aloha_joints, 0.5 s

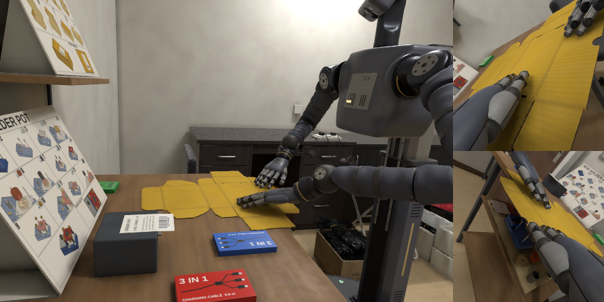R joints -15 52 -36 129 16 -33 15, 322 -133 743, 16 16 -97, 71 67 23, 31, tips 55 104 74, 27 143 97, 4 156 99, -18 146 96, -39 119 90. L joints 29 51 -72 115 12 -33 41, 432 100 744, 18 -15 -97, -73 65 -23, 31, tips 55 -104 74, 27 -144 96, 4 -156 99, -18 -145 97, -40 -121 88. Torso joints 681. Base. Camera 758 859 1133, -23 -95 -22, -97 22 5
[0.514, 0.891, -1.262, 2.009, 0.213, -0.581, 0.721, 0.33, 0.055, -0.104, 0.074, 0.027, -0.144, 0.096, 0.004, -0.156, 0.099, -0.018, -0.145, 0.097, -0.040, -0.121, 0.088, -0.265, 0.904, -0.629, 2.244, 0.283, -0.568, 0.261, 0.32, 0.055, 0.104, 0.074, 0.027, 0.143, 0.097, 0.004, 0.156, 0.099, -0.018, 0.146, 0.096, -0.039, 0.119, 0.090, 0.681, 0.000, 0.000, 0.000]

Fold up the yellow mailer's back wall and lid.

[0.459, 0.893, -1.245, 2.056, 0.161, -0.641, 0.759, 0.27, 0.055, -0.104, 0.074, 0.027, -0.141, 0.099, 0.006, -0.149, 0.106, -0.017, -0.142, 0.100, -0.040, -0.123, 0.085, -0.306, 0.936, -0.626, 2.263, 0.274, -0.553, 0.264, 0.28, 0.055, 0.104, 0.074, 0.027, 0.141, 0.099, 0.005, 0.149, 0.107, -0.017, 0.142, 0.100, -0.040, 0.120, 0.087, 0.680, 0.000, 0.000, 0.000]
